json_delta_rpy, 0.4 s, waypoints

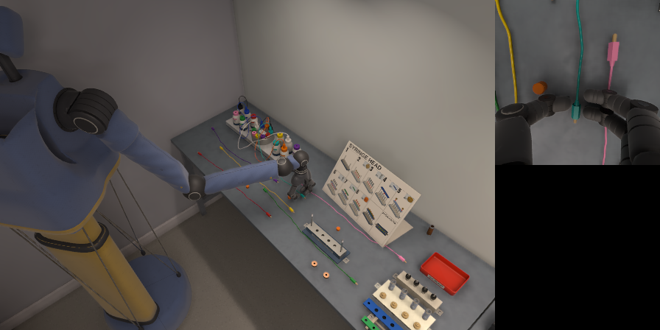R 406 -940 3, 1 0 -100, 74 -67 1, 18, tips 0 -21 159, 15 19 160, -15 20 160. Base. Camera -764 -1083 1402, 67 24 -70, 23 -97 -10

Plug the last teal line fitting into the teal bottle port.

{"arm": {"position": {"x": 0.0, "y": 0.0, "z": 2.0}, "rotation": {"roll": -0.2, "pitch": 0.3, "yaw": 0.8}, "grip": 0.13, "thumb": {"thumb_x": 0.0, "thumb_y": -0.8, "thumb_z": 0.2}, "index": {"index_x": 0.0, "index_y": 0.2, "index_z": 0.1}, "middle": {"middle_x": 0.0, "middle_y": 0.7, "middle_z": 0.1}}, "base": {"forward": 0.2, "left": -0.2, "turn_left": 0.0}}
